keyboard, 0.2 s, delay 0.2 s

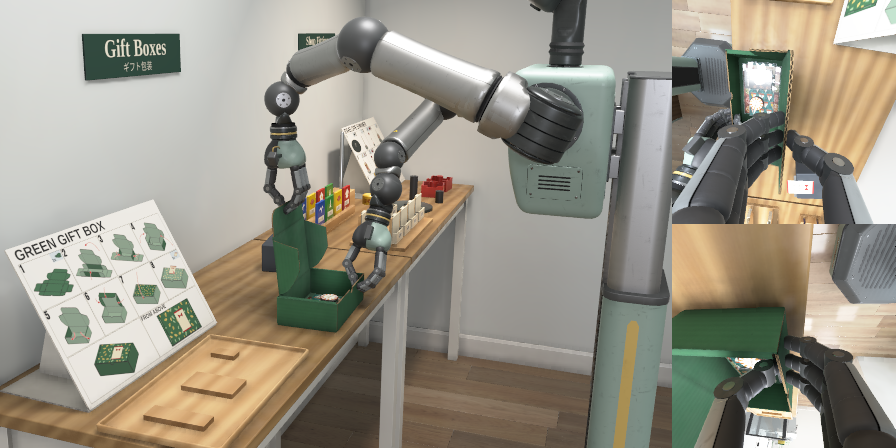R 64 575 1656, -26 90 -36, 94 14 -32, 0, tips 0 -8 144, 23 8 146, 0 7 146, -23 6 146. L -103 383 1634, 5 100 -3, -95 5 30, 0, tips 0 8 144, 23 -7 147, 0 -7 146, -23 -7 146. Base. Camera 1408, 0 25 97, 100 -2 0

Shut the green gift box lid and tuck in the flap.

L> d10 r1 s3 i4 j12
